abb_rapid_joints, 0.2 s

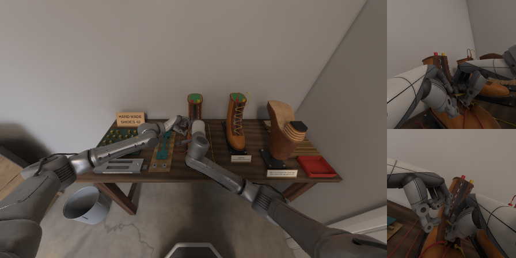R joints 33 13 -51 97 -33 -70 79, 698 -3 109, 61 9 -78, 79 -16 60, 0, tips 19 45 122, 20 57 124, 7 47 73, -11 45 65. L joints 45 46 -59 100 70 -4 19, 692 26 121, 14 -75 -64, -68 40 -61, 6, tips 17 -35 122, 19 -67 124, 7 -47 80, -11 -43 72. Torso joints 672. Base. Head 0 42. Camera 139 1 618, 74 0 -67, 0 -100 0
T_ROB_R: MoveAbsJ [32.6,13.2,-50.7,96.6,-33.3,-69.8,79.3], vmax, fine, tool0;
T_ROB_R: g_MoveTo 0.0;
T_ROB_R: Set_thumb [18.7,44.6,121.8];
T_ROB_R: Set_index [19.6,57.5,123.9];
T_ROB_R: Set_middle [7.0,47.2,73.0];
T_ROB_R: Set_ring [-11.0,45.1,65.2];
T_ROB_L: MoveAbsJ [45.2,45.6,-59.2,99.9,70.5,-4.2,18.7], vmax, fine, tool0;
T_ROB_L: g_MoveTo 5.7;
T_ROB_L: Set_thumb [17.1,-35.0,122.3];
T_ROB_L: Set_index [18.7,-66.6,123.9];
T_ROB_L: Set_middle [7.0,-47.1,80.4];
T_ROB_L: Set_ring [-11.0,-43.3,71.6];
Set_torso [672.4];
Set_base [0.0,0.0,0.0];
Set_head [0.0,42.0];

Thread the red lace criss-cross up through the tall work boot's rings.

T_ROB_R: MoveAbsJ [32.6,13.2,-50.7,96.5,-33.4,-69.9,79.3], vmax, fine, tool0;
T_ROB_R: Set_thumb [18.7,45.9,120.9];
T_ROB_R: Set_index [19.5,55.6,121.9];
T_ROB_R: Set_middle [6.9,47.6,73.0];
T_ROB_R: Set_ring [-11.0,45.1,64.9];
T_ROB_L: MoveAbsJ [59.1,49.3,-84.0,94.7,65.5,20.9,29.3], vmax, fine, tool0;
T_ROB_L: g_MoveTo 5.6;
T_ROB_L: Set_thumb [17.6,-34.2,122.7];
T_ROB_L: Set_index [18.6,-67.2,124.0];
T_ROB_L: Set_middle [7.0,-47.1,80.0];
T_ROB_L: Set_ring [-11.0,-43.3,71.7];
